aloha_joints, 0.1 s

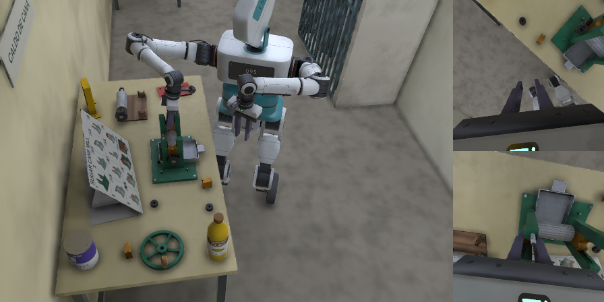R joints 129 68 -119 125 -81 93 -57, 365 -324 937, 5 -14 -99, 93 36 0, 23. L joints 115 11 -90 75 -68 100 46, 464 20 1048, 0 0 -100, -35 -94 0, 32. Torso joints 293. Base. Camera 1664 145 2251, -67 -10 -73, -19 98 4
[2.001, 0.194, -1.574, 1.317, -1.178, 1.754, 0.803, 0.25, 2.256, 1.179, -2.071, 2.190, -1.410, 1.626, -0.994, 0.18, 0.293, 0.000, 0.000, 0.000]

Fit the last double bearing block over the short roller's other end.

[2.001, 0.193, -1.574, 1.316, -1.178, 1.754, 0.803, 0.25, 2.254, 1.184, -2.072, 2.191, -1.413, 1.626, -0.996, 0.26, 0.292, 0.000, 0.000, 0.000]
